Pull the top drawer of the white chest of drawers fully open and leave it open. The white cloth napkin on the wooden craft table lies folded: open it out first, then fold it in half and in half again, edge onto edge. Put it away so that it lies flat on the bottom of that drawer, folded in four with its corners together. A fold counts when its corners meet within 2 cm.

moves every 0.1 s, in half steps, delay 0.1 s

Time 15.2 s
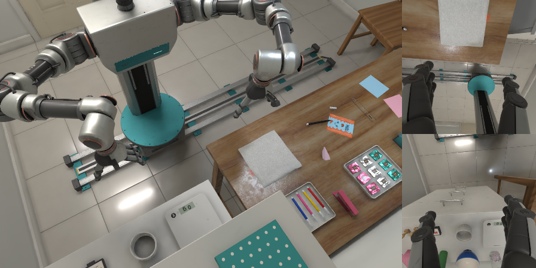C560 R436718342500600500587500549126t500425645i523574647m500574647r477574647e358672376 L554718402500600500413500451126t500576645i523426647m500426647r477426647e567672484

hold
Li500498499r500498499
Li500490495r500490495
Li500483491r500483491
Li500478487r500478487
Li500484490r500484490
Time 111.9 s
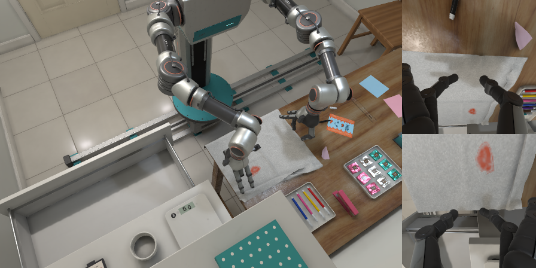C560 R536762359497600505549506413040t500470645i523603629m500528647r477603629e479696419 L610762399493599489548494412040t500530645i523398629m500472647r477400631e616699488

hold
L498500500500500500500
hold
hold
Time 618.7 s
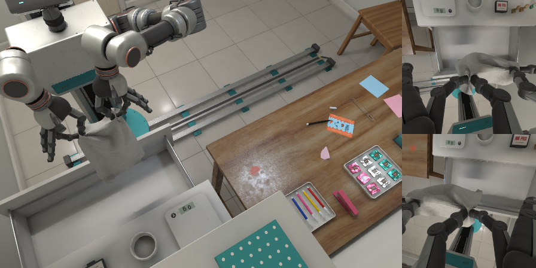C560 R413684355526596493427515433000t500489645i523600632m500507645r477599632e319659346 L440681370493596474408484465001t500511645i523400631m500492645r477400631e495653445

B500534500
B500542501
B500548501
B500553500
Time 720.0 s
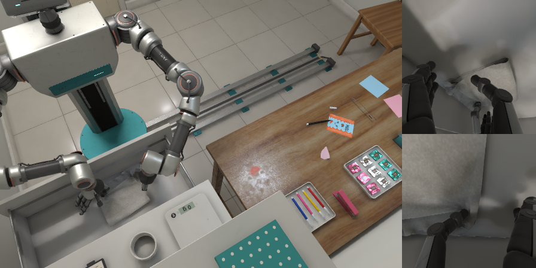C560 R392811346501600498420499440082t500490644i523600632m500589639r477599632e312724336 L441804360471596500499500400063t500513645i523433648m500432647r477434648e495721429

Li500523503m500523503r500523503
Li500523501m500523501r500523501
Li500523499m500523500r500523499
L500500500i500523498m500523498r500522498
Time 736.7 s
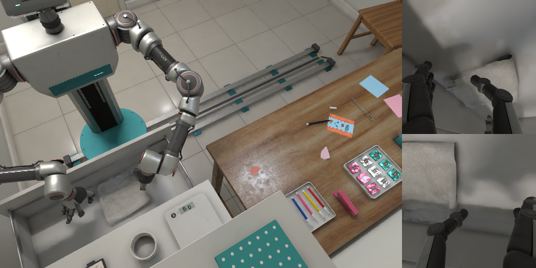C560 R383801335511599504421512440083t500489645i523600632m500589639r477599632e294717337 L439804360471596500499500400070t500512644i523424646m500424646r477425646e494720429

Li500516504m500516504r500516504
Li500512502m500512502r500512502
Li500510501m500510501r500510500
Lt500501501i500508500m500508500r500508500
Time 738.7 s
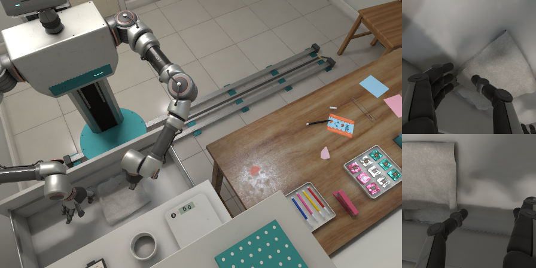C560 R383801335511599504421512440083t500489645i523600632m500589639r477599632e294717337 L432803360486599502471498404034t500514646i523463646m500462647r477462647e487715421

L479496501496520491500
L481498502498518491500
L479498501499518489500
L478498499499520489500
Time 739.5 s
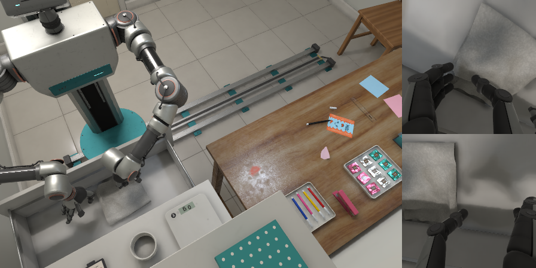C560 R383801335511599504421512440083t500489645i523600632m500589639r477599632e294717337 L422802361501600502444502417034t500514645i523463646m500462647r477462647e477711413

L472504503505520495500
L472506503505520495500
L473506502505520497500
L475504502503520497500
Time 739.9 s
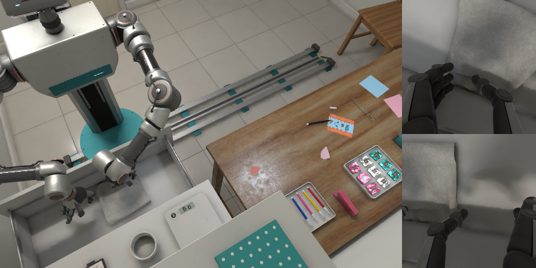C560 R383801335511599504421512440083t500489645i523600632m500589639r477599632e294717337 L416803361505600505432507427034t500514646i523463646m500462647r477462647e470712409

L479502501503516497500
L485504502503512497500
L491510502
L498516500
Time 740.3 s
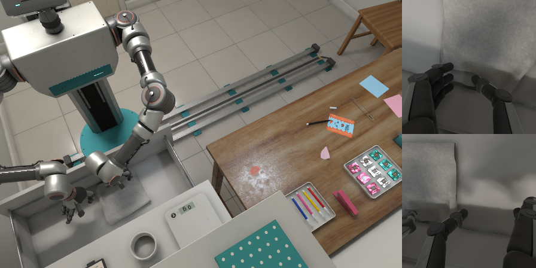C560 R383801335511599504421512440083t500489645i523600632m500589639r477599632e294717337 L412804362508599507423511437034t500514646i523463646m500462647r477462647e465713407

L500518500
L500518500
L500518500
L500518500
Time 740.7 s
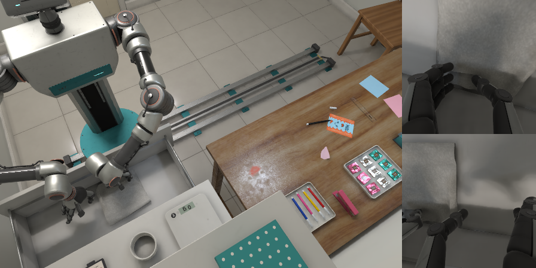C560 R383801335511599504421512440083t500489645i523600632m500589639r477599632e294717337 L412807362509599507423511437034t500514646i523463646m500462647r477462647e464715407

L500518500
L500516500
L500510500
hold
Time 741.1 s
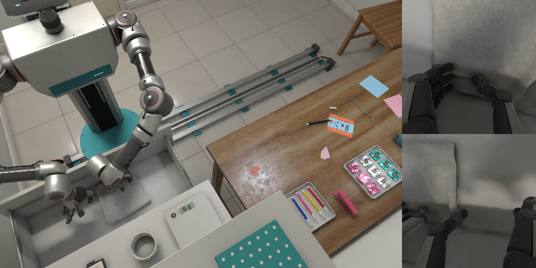C560 R383801335512599504421512440083t500489645i523600632m500589639r477599632e294717337 L412811361508599507423511437033t500513645i523463646m500462647r477462647e463717407

hold
hold
hold
L503510503491500510500e526498511
L505512503485500521500
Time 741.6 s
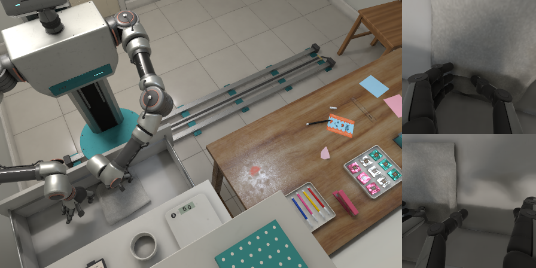C560 R383801335512599504421512440083t500489645i523600632m500589639r477599632e294717337 L411811361507600506423509437032t500511644i523463646m500462647r477462647e463717407

L505510505490500516500t500502501
L503510503497500505500
hold
hold
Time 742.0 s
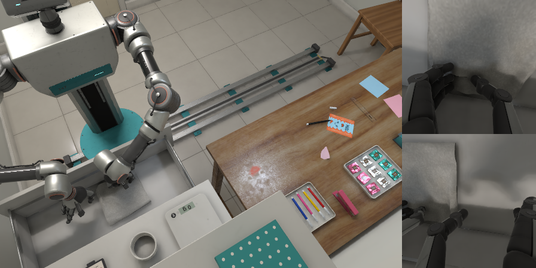C560 R383801335512599504421512440083t500489645i523600632m500589639r477599632e294717337 L412811362499600499423499437032t500512645i523463646m500463646r477463646e470717410

hold
hold
hold
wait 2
L500510500508500492500
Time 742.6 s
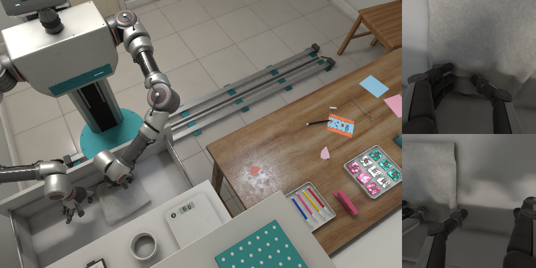C560 R383801335512599504421512440083t500489645i523600632m500589639r477599632e294717337 L412811362499600499423499437032t500512645i523463646m500463646r477463646e470717410

L498506500515500481500
L498506500512500484500
hold
hold
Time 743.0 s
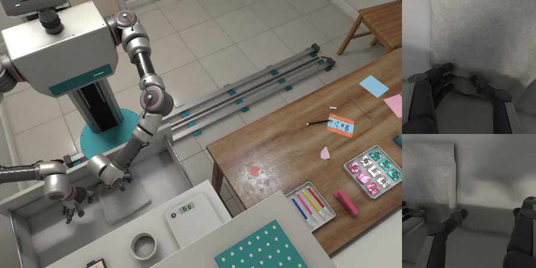C560 R382801335512599504421512440083t500489645i523600632m500589639r477599632e294717337 L411811361508599507423510437031t500511644i523463646m500462647r477462646e463717407

hold
hold
Li500490500m500489500r500490500
Li500486500m500487500r500487500
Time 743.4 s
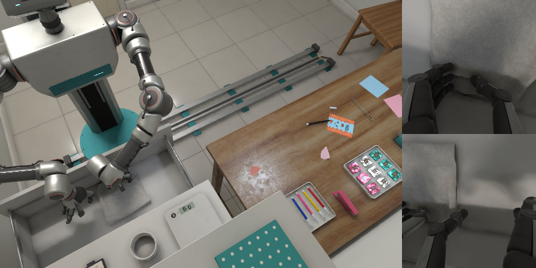C560 R383801335512599504421512440083t500489645i523600632m500589639r477599632e294717337 L411811361508599507423511437031t500511644i523463646m500462647r477462646e463717407

hold
hold
hold
hold
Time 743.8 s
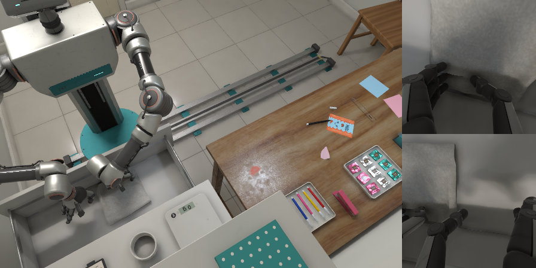C560 R383801335512599504421512440083t500489645i523600632m500589639r477599632e294717337 L411811361508599507423511437043t500511644i523449646m500450647r477450647e463717407

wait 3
L503510503491500510500
L505512503483500520500
L505510503488500516500
hold
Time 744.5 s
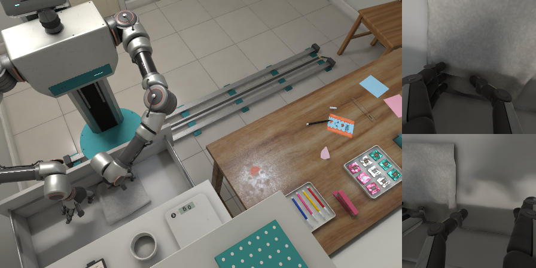C560 R383801335512599504421512440083t500489645i523600632m500589639r477599632e294717337 L411811362501600500423501437043t500510643i523449646m500450647r477450646e468717409

hold
hold
L502510500497500503500
hold
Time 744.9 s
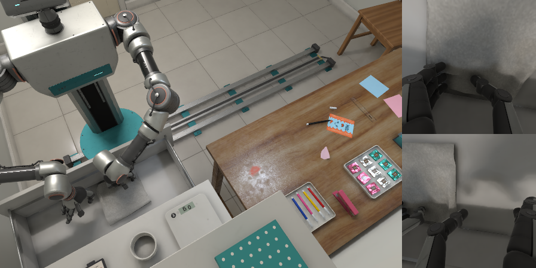C560 R382801335512599504421512440083t500489645i523600632m500589639r477599632e294717337 L412811362500600500423499437045t500512644i523449646m500449646r477450646e469717410

hold
hold
hold
L500510500508500492500
L498506500515500481500
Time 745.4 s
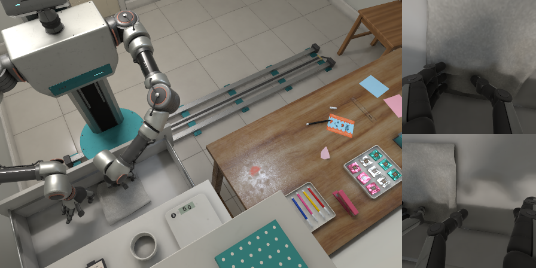C560 R383801335512599504421512440083t500489645i523600632m500589639r477599632e294717337 L412811362499600499423499437045t500512645i523449646m500450646r477450646e470717410

L498506500510500486500
L500506500503500495500
hold
hold
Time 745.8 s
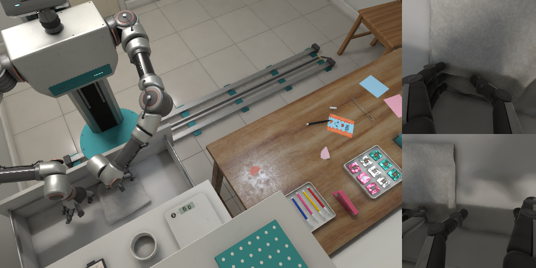C560 R382801335512599504421512440083t500489645i523600632m500589639r477599632e294717337 L411811361508599506423510437044t500511644i523449646m500449647r477449646e463717407

Li500491500m500490500r500490500
hold
Li500491500m500490500r500490500
Li500495500
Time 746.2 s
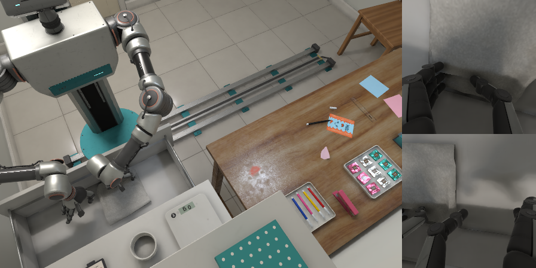C560 R383801335512599504421512440083t500489645i523600632m500589639r477599632e294717337 L411811361508599506423510437050t500511644i523443647m500443647r477443647e463717407

Li500497500r500497500
hold
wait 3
L502506500511500488500
L500506500517500480500
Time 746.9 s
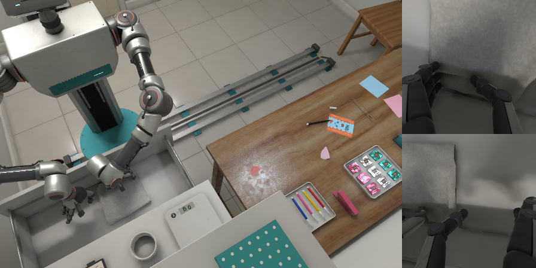C560 R383801335512599504421512440083t500489645i523600632m500589639r477599632e294717337 L411811361508599506423510437055t500510644i523438647m500438647r477438647e463717407

L498506500512500484500
hold
hold
hold
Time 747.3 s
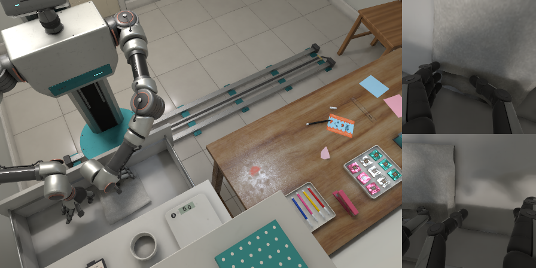C560 R382801335512599504421512440083t500489645i523600632m500589639r477599632e294717337 L411811361517597514425522438054t500510643i523438647m500438647r477438647e455718404

hold
hold
hold
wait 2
L503506503493500511500
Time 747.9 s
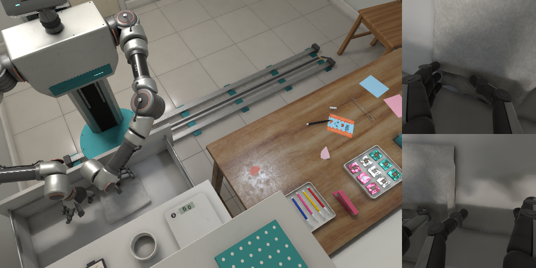C560 R383801335512599504421512440083t500489645i523600632m500589639r477599632e294717337 L411811361517597514425522438054t500509643i523438647m500438647r477438647e455718404

L505506503485500519500
L505506503488500514500
hold
hold
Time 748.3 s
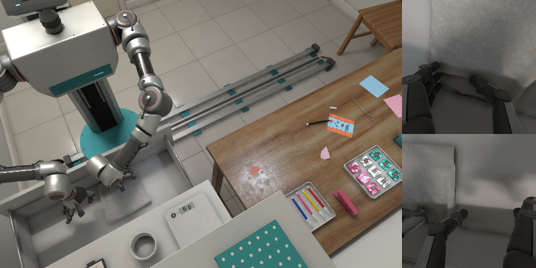C560 R383801335511599504421511440083t500489645i523600632m500589639r477599632e294717337 L412811362509599507423511437054t500509643i523438647m500438647r477438647e462717407

L502508500493500511500
L503508503487500519500
L503508503490500514500
hold
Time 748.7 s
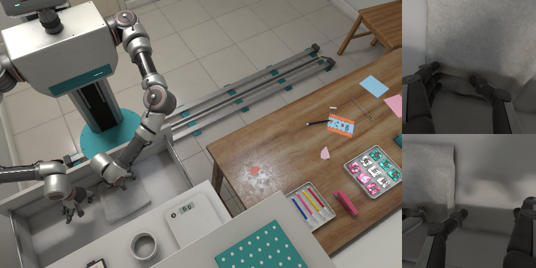C560 R383801335512599504421512440083t500489645i523600632m500589639r477599632e294717337 L412811362502600502423502437053t500509643i523438647m500438647r477438647e468717409

hold
hold
hold
hold
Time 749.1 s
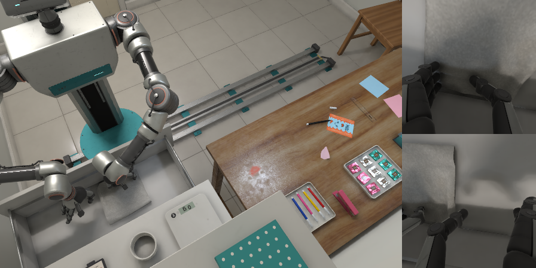C560 R383801335512599504421512440083t500489645i523600632m500589639r477599632e294717337 L412811362501600501423501437055t500510644i523438646m500437646r477437646e469717409

hold
hold
hold
L500506500506500493500
L498504500512500484500
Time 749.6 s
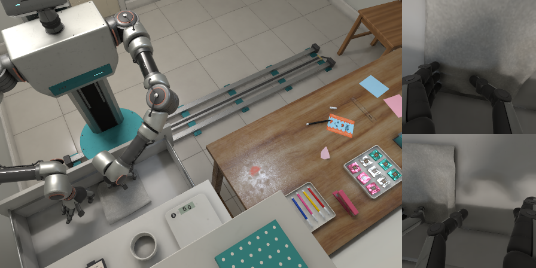C560 R383801335511599504421512440083t500489645i523600632m500589639r477599632e294717337 L412811362501600501423502437055t500510644i523438646m500437646r477437646e469717409

L498504500509500488500
hold
hold
L502494500
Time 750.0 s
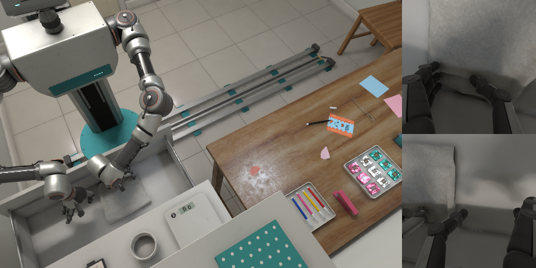C560 R383801335512599504421512440083t500489645i523600632m500589639r477599632e294717337 L411811362508599507423510437055t500510644i523438646m500438647r477437647e463717407

L502484500
L500478500
L502476500
L510484500501492502500
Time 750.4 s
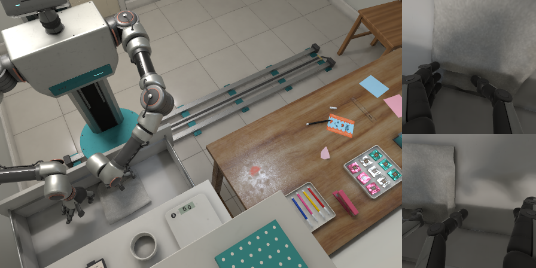C560 R383801335512599504421512440083t500489645i523600632m500589639r477599632e294717337 L412808362508599507423510437057t500512645i523438646m500438647r477437647e464715407

L519494498501484504500
L525498498502476509500
L530498497501472511500
L536498497501470511500
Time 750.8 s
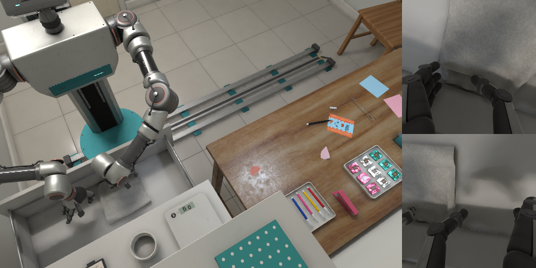C560 R383801335512599504421512440083t500489645i523600632m500589639r477599632e294717337 L416806361502600508432508427057t500513645i523438646m500438647r477437647e468715409

L537498499501468513500
L537498499501466513500
L538498497501466513500
L537498499501466513500
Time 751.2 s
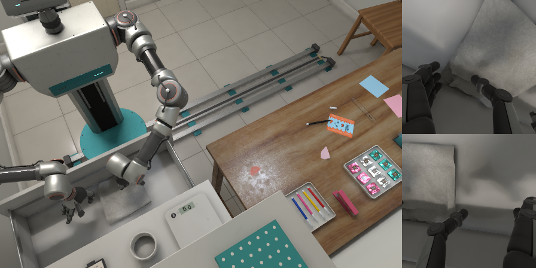C560 R383801335512599504421512440083t500489645i523600632m500589639r477599632e294717337 L424805361491599508452503413057t500513645i523438646m500438647r477437647e478717414

L537496499501468513500
L535496498501468511500e536502528
L535498498501470511500e530502522
L532498497501472511500
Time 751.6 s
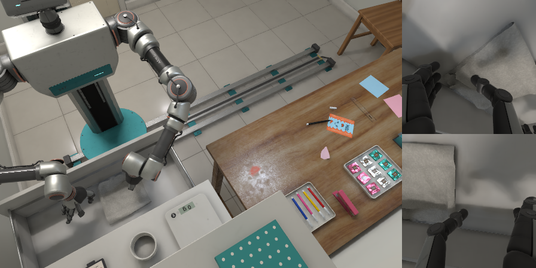C560 R383801335512599504421512440083t500489645i523600632m500589639r477599632e294717337 L431805361482598506472501404057t500513645i523438646m500438647r477437647e486718421

L529498499502476509500
L525500500500480508500
L519500498501482506500
L515500499501486504500
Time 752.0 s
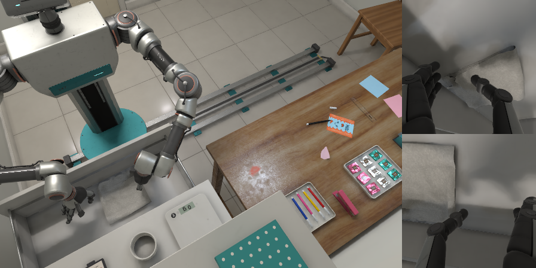C560 R383801335512599504421512440083t500489645i523600632m500589639r477599632e294717337 L437804361473596502492500400057t500513645i523438646m500438647r477437647e492719426

L511498499499490504500
L508498500500494502500
L504500501
hold
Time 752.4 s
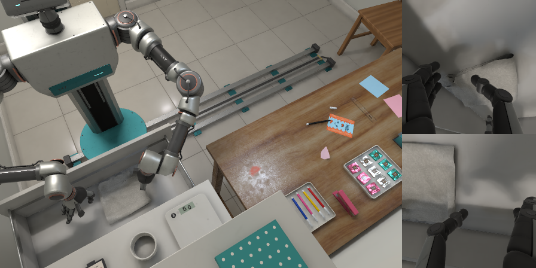C560 R383801335512599504421512440083t500489645i523600632m500589639r477599632e294717337 L439804360471596500499500400057t500513645i523438646m500438647r477437647e494720428

hold
Li500497501m500496501r500496501
hold
Li500496501m500496501r500496501
Li500495500m500494500r500494500
Li500494500m500493499r500493499
Li500494499m500492498r500493498
Li500493499r500495499
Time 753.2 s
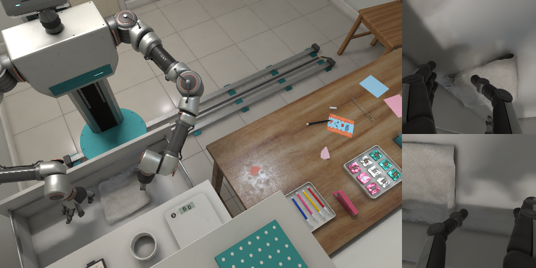C560 R383801335511599504421512440083t500489645i523600632m500589639r477599632e294717337 L439804360471596500498500400067t500512645i523429647m500428647r477428647e494720428

Lr500497499
Li500497499
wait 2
R512504519505498505500 L500500502500508500500
R527506540509496513500 L497500503500516502500
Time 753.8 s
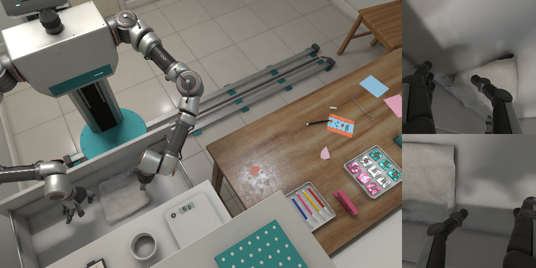C560 R383801336511599504421511440083t500489645i523600632m500589639r477599632e294717337 L439804361472596501498500400071t500513645i523424646m500424646r477424646e494720428

R540510555512496517500e571502487 L497500503500522502500
R544512562514496518500e581504489 L499498506500528500500
R542510562514494518500e582506493 L496498507500532500500
R539508557514494518500e577510498 L494498507498534500500
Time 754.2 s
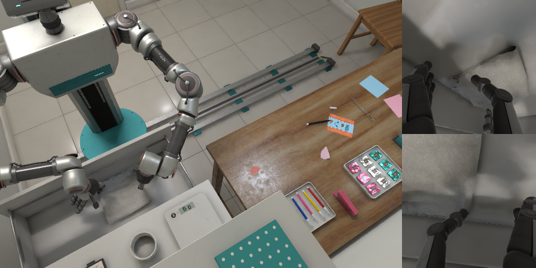C560 R391803348498599514422507438083t500489645i523600632m500589639r477599632e308718335 L439804362472596506479500402071t500513645i523424646m500424646r477424646e493721427

R535508550513496515500e567512502 L494498507498534501500
R531508543511496513500e559508504 L496498507500534502500
R524508535508496510500e550504504 L496498507500534500500t500499500
R518506527506498508500 L496498507500534500500
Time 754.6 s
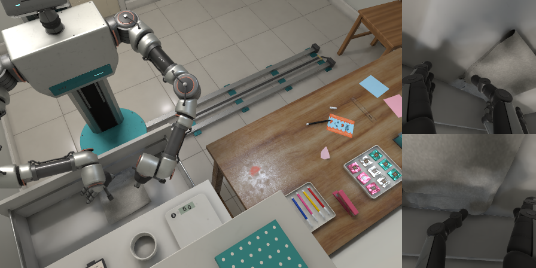C560 R398805359487597522424504436083t500489645i523600632m500589639r477599632e324720336 L438803363473596512454499411071t500513645i523424646m500424646r477424646e491721426

R509502515 L494500509498534500500
R503500505 L491500512498534500500
L489502520500534500500
L487504526500534502500
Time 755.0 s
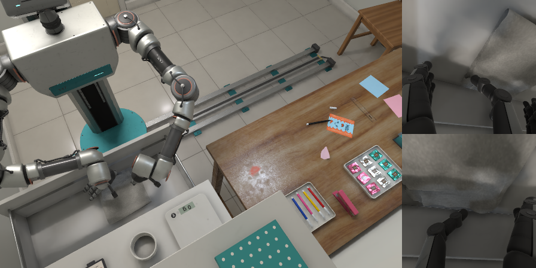C560 R399805362484596524424504435083t500489645i523600632m500589639r477599632e329721336 L436803366477596518433498426070t500512645i523424646m500424646r477424646e489721424

L485506529500532502500
L484506531500530500500
L482506531500528500500
L485506527500526500500
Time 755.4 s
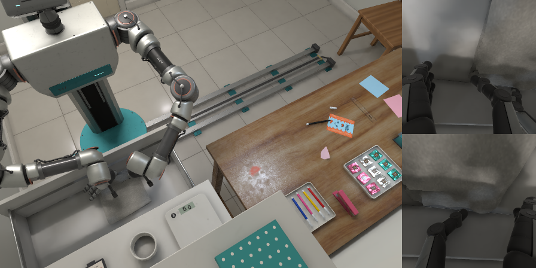C560 R399805362484596524424504435083t500489645i523600632m500589639r477599632e328721336 L433804373481596522417497444070t500512645i523424646m500424646r477424646e489721423

L488506524500522500500
L488504522500518500500
L490504516500514500500
L493502513500510500500
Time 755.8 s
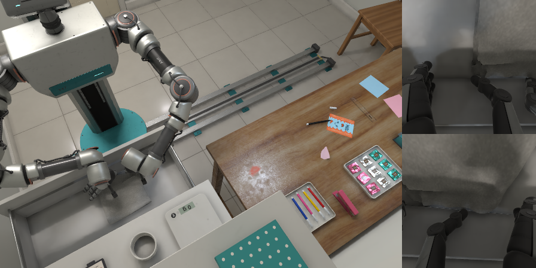C560 R399805362484596524424504435083t500489645i523600632m500589639r477599632e328721336 L430806378485596525409497458070t500512645i523424646m500424646r477424646e489721423

L496502507
hold
hold
hold
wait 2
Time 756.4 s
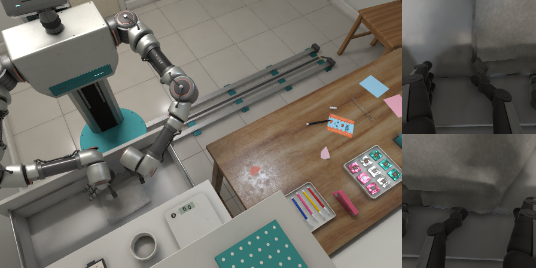C560 R399805362484596524424504435083t500489645i523600632m500589639r477599632e328721336 L429806379486596525408497461070t500512645i523424646m500424646r477424646e488721423

L500498500
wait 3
Li500487494m500487494r500487494
Li500479488m500479488r500479488
Li500479487m500480488r500479487
